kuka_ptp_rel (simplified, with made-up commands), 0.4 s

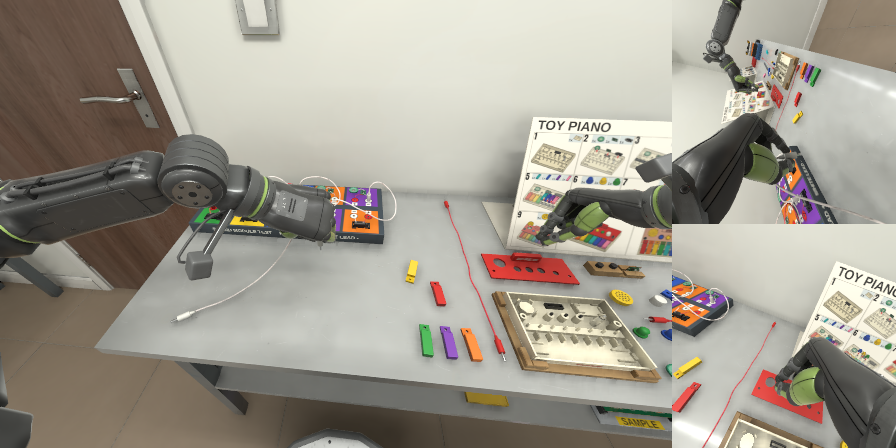R joints 92 83 -80 108 94 -60 33, 475 -349 133, 0 37 -93, 100 -1 -1, 0, tips 13 39 124, 18 50 125, 6 43 72, -10 41 64, -22 39 58. L joints 93 54 -78 127 89 -52 -31, 420 65 146, 53 -9 -84, 13 99 -3, 0, tips 16 -37 124, 16 -58 125, 7 -45 64, -10 -42 57, -22 -41 52. Torso joints 240. Base. Head 6 42. Camera 108 1 465, 74 8 -67, 10 -100 -1

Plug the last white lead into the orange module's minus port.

R: PTP_REL {A1 -0.33, A2 0.03, A3 -0.20, A4 -0.89, A5 0.61, A6 0.42, A7 -1.04}
R: GRIP(0.3)
R: SET_thumb({thumb_x 0.0, thumb_y -0.7, thumb_z -1.2})
L: PTP_REL {A1 0.14, A2 -1.01, A3 -0.23, A4 -0.55, A5 -0.43, A6 -0.27, A7 0.51}
SET_base({forward -0.4, left 0.3, turn_left 0.06})
